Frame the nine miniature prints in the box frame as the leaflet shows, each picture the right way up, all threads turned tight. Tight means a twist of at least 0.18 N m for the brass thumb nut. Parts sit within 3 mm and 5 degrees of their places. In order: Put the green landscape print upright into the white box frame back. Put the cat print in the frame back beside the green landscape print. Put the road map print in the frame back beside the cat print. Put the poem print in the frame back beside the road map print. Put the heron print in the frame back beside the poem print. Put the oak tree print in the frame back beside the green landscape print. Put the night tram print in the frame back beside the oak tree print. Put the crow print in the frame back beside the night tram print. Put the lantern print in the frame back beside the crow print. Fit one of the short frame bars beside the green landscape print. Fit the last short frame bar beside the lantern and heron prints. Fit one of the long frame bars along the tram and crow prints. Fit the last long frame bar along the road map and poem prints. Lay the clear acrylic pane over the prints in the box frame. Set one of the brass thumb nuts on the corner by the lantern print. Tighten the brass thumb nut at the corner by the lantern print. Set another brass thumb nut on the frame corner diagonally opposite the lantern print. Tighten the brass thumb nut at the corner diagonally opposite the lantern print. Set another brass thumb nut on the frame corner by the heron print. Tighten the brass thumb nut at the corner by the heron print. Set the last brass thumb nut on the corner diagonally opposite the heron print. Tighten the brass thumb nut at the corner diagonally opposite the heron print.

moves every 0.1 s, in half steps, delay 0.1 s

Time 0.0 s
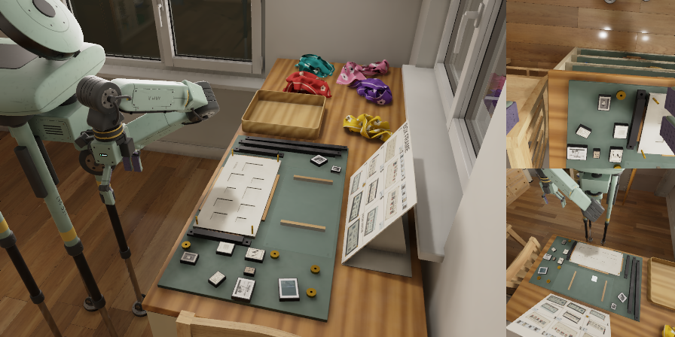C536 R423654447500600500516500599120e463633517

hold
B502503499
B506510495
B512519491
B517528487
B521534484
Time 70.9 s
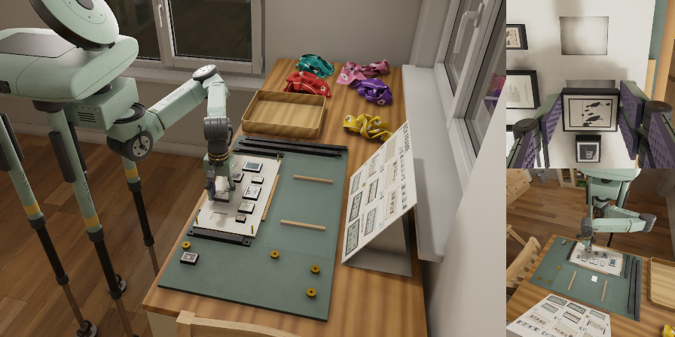C536 R475711508500600500403500524052e460653597

R500528500
R500522500
R500518500
R500514500
R500508500
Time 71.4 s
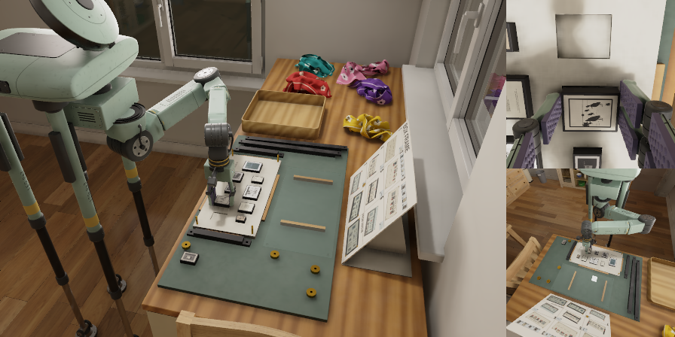C536 R475717508500600500403500523052e461656597

hold
hold
R500504500500500500510
R500504500500500500508
hold
hold
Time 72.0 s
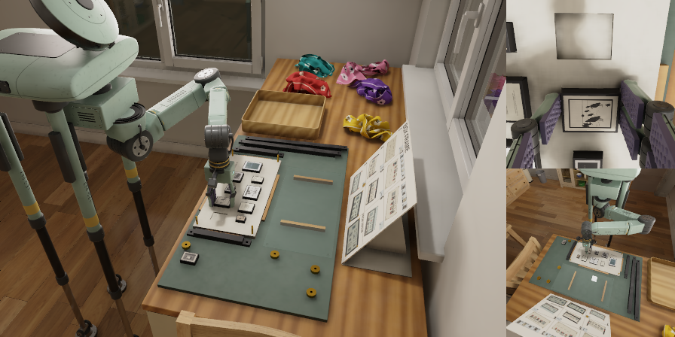C536 R475718508500600500403500523057e461656597

R500488500
R500468500
R495448487
R488432466
R477442434500500500497
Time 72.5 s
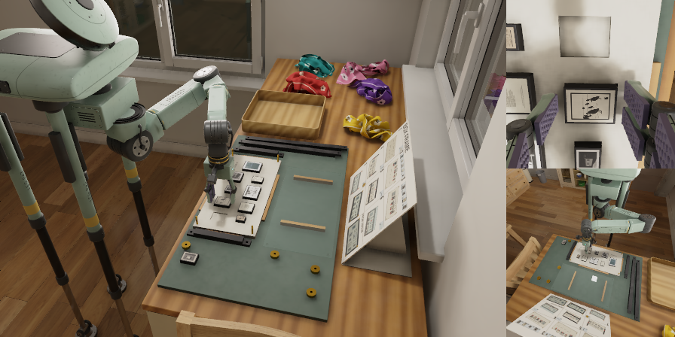C536 R475712507500600500403500523060e461653596

R466470402
R458492377
R456500373e578484368
R455502369e576506358
R454502374e558504357
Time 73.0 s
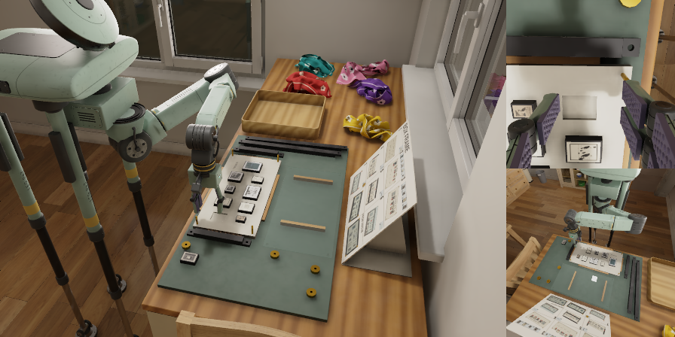C536 R467704482500600501403500523057e476643571

R456504378498502501497
R460506387e529510371
R473514418e524536401
R486524456e516534450
R497524486e507520486
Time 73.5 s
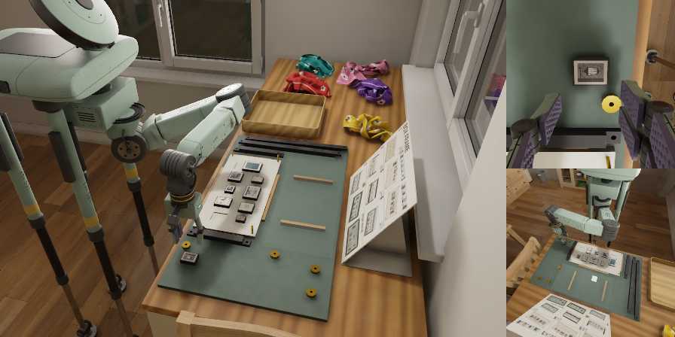C536 R456706453500600501403500524054e487646538

R499518498
R499510498
hold
R500502500
hold
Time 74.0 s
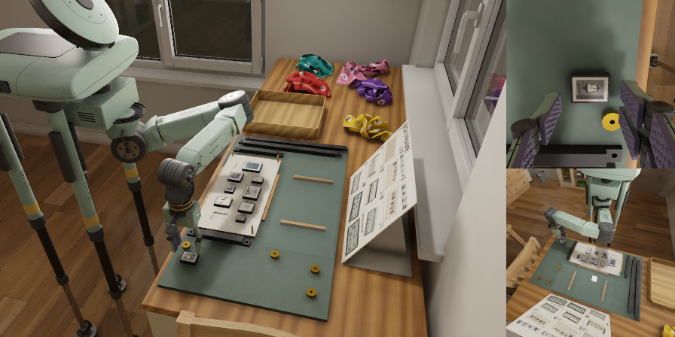C536 R456710451500600500403500524054e488649535

hold
hold
R502512499
R502524499
R500534500
R499534503
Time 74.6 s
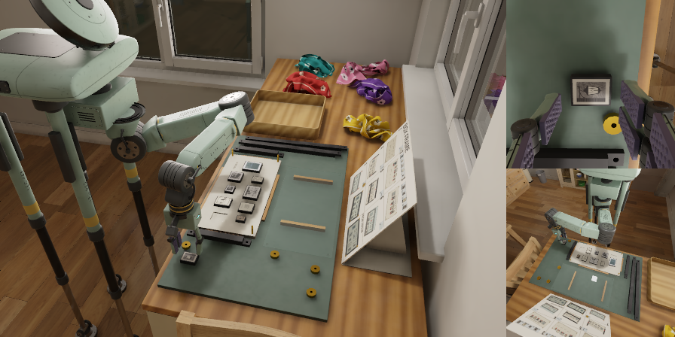C536 R456712451500600500403500524054e489650535

R500532500
R500526500
R500516500
R501508502
hold
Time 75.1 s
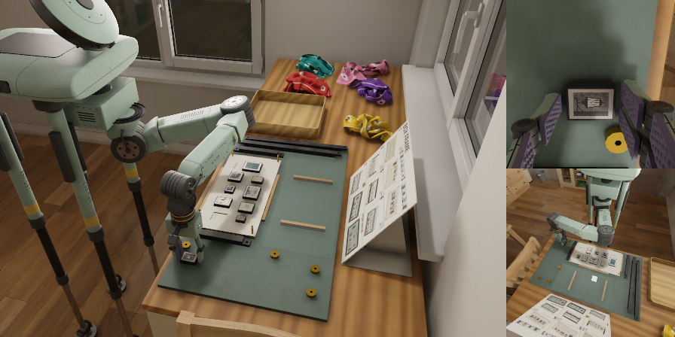C536 R456720451500600500403500524054e490653535

R500500500
R499500498500500500485
hold
R500500500
hold
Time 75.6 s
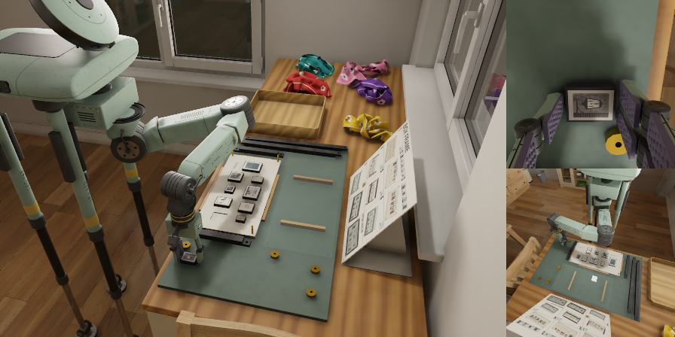C536 R456720451500600500403500524047e490654535

hold
hold
R500500500500500500492
hold
hold
hold
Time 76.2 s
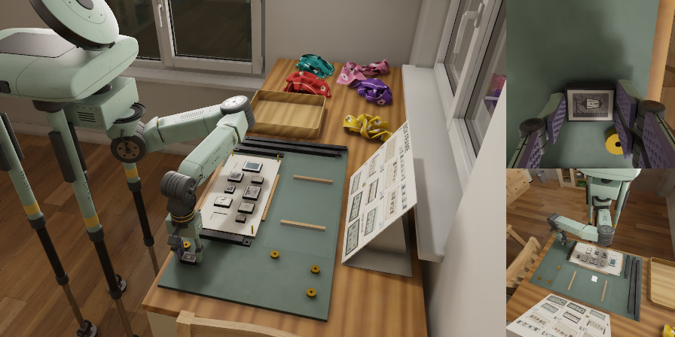C536 R456720451500600500403500524045e490654535

hold
R500482500500500500490
R501462502
R503434507
R508422518
R521438552
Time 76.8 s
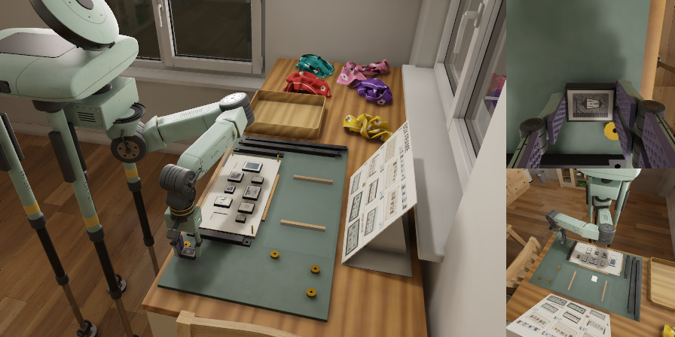C536 R456713452500600500403500524045e489650536

R538466588
R547490608
R549498614e473530628
R546500611
R545504609
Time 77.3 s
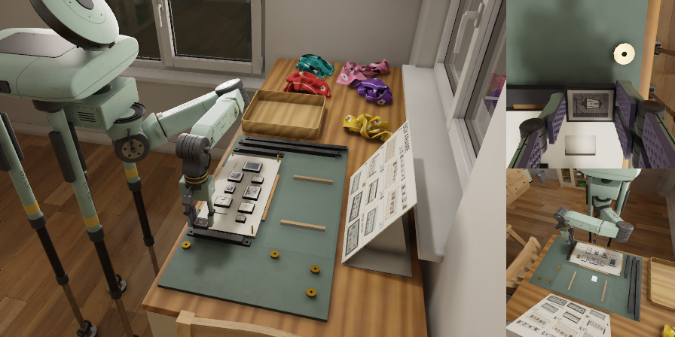C536 R465704473500600499403500524044e483650561

R538516592
R527528567
R515532537
R507528512
R501520502
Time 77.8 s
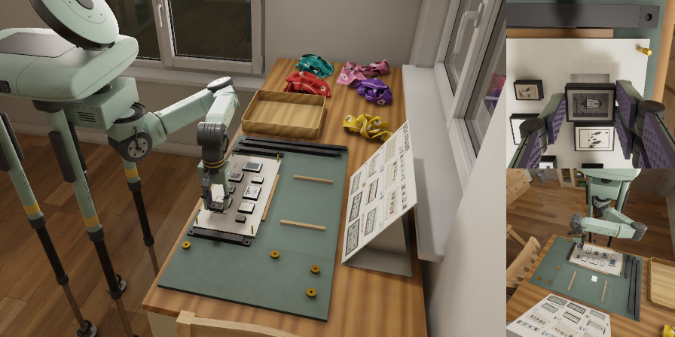C536 R473708493500600500403500524044e474658583

R499510498
R500504500
R500502500
R500502500
hold
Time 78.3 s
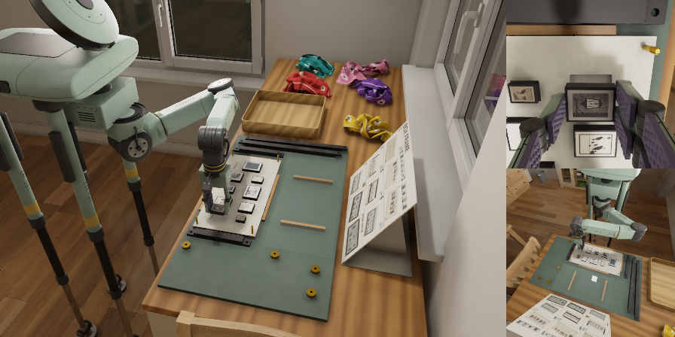C536 R474711493500600500403500524044e474660583

hold
hold
R500512500
R500526500
R500528500
R499522498
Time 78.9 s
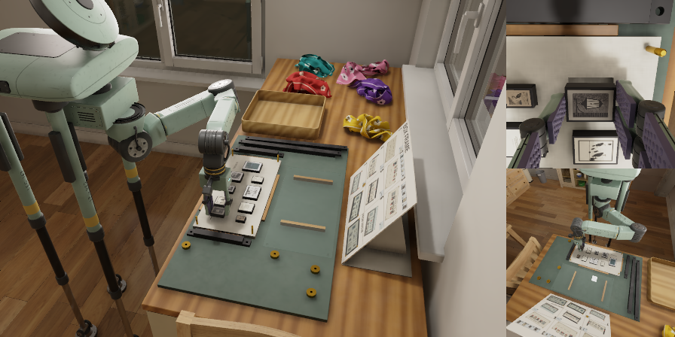C536 R474714493500600500403500524044e475661583

R500516500
R500516500
hold
hold
R500502500500500500510
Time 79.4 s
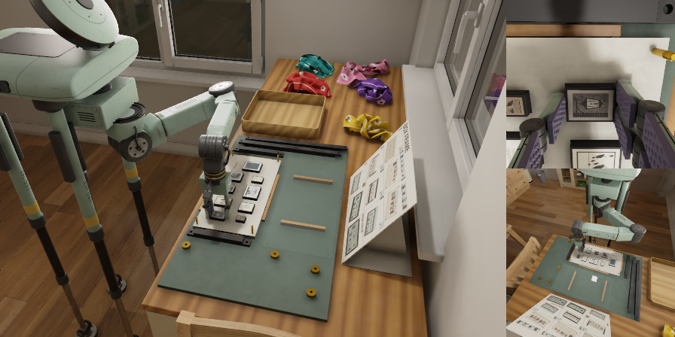C536 R473718493500600500403500524045e475663583

R500502500500500500508
hold
hold
R500496500
R500480500
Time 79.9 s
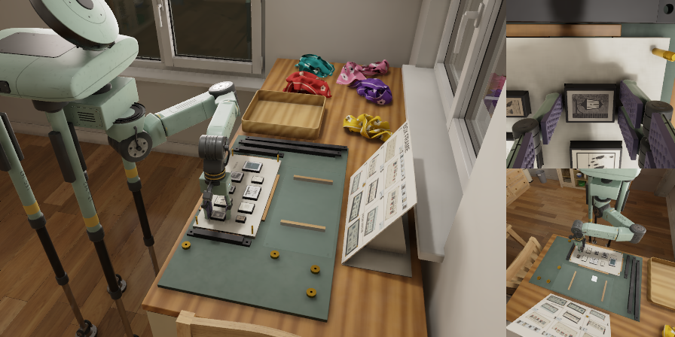C536 R473718493500600500403500524053e475663583

R502460504500498500500
R508440520500490500500
R516434545500478500496
R526454580500462500500
R537482610500448500494
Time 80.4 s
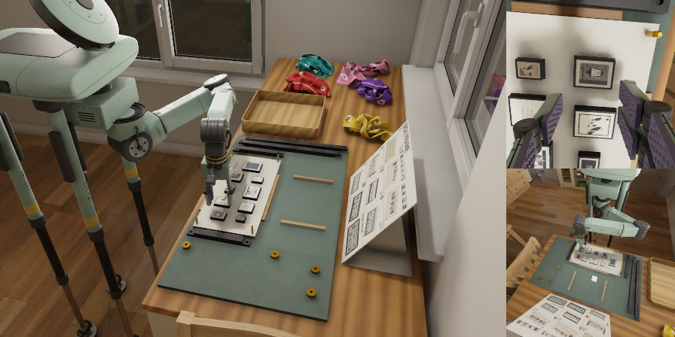C536 R476705499500600500401500513050e471658587

R542500623500442500500
R542502628500440500497e387486583
R540500624501440502500e391476567
R541500626503440501497
R542500623502442499500
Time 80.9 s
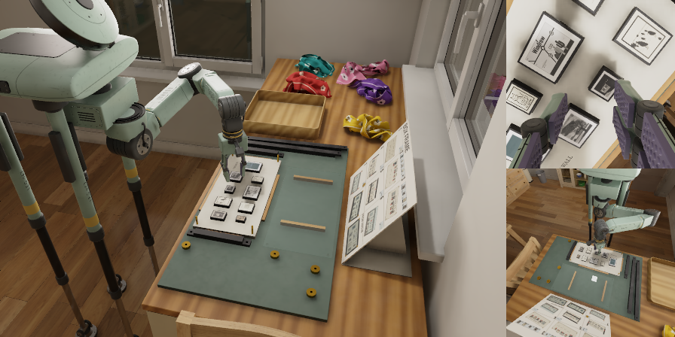C536 R486705531500600499408499462042e445656609

R544502627502440499497
R543500625502440499500
R543500625502440499497
R543500625502440499500
R541500621502442499500
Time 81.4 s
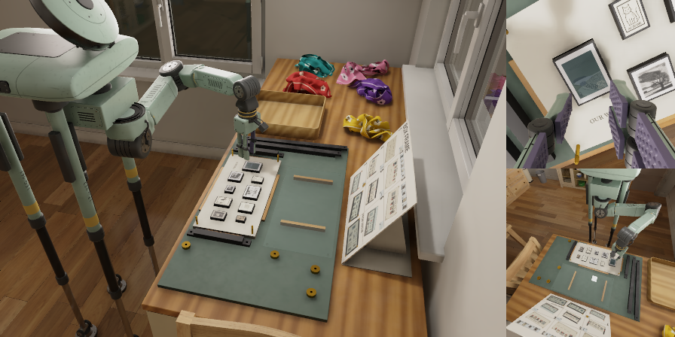C536 R497705563500600499440499420035e426657617

R539502616502444499500
R535506600502452499500
R523514566502468499500
R512520530502486499497
R506518508502496499500
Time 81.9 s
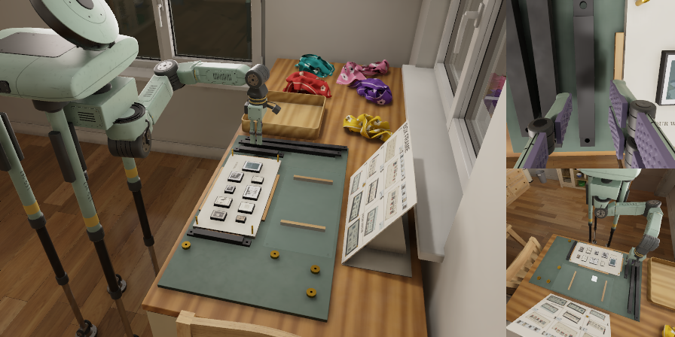C536 R504707588500600499476499403034e420657618

R503512501
hold
R500502500500500500500
hold
hold
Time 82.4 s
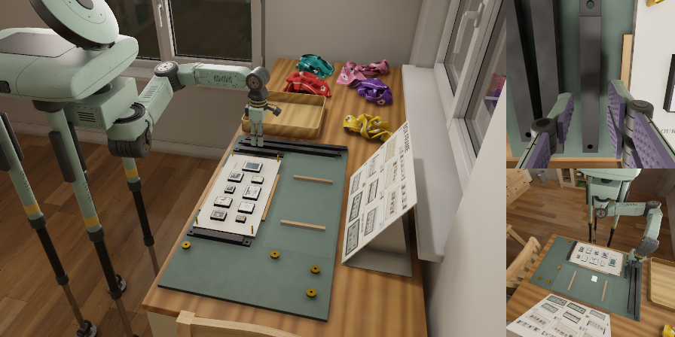C536 R505709588500600500477500403032e420658618

hold
R502512499
R502526499
R500536500
R498536501
R500532500
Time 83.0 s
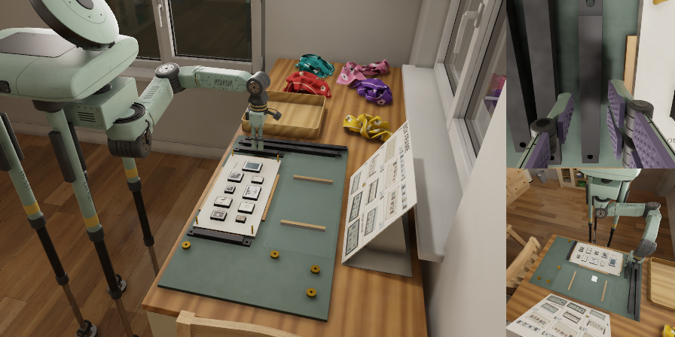C536 R505714588500600500476500403032e420660619

R500526500
R500514500
R500506500
R500502500
R500502500500500500484
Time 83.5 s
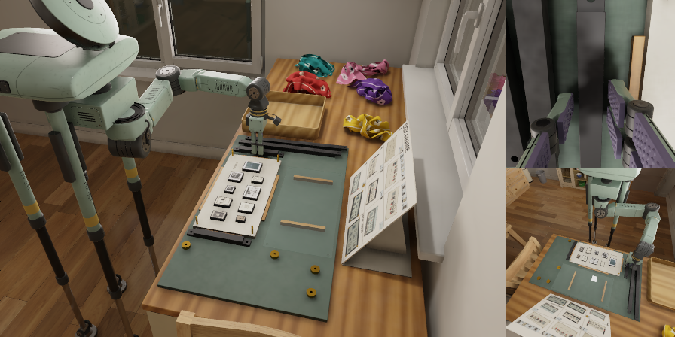C536 R505719588500600500476500403032e420663619

hold
hold
hold
hold
hold
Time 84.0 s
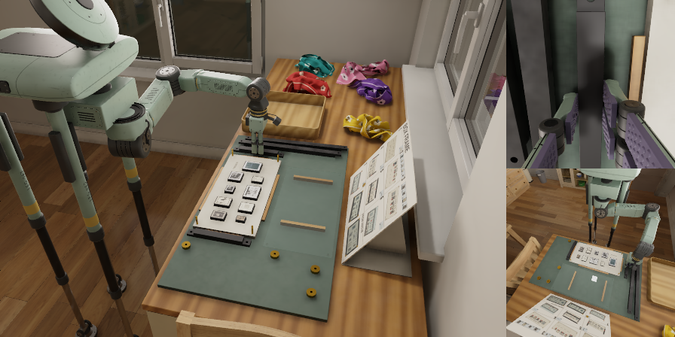C536 R505719588500600500476500403022e420663619

R500500500500500500491
hold
hold
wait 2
R500484500
R500464500
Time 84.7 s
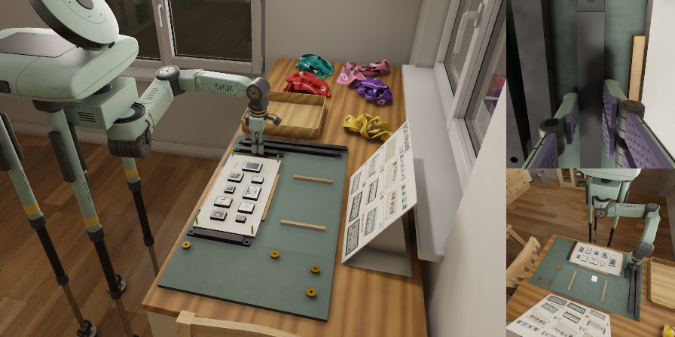C536 R505719588500600500476500403021e420663619

R499438498
R498426490
R495436472
R490456454
R485482443
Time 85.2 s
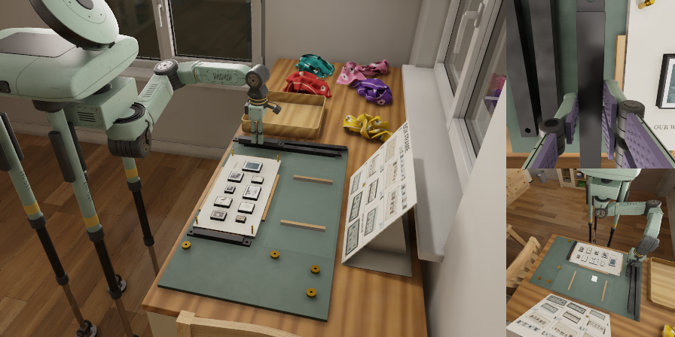C536 R505705586500600500476500403021e421656618

R486498445
R488512461
R495516478
R498514490
R500508496
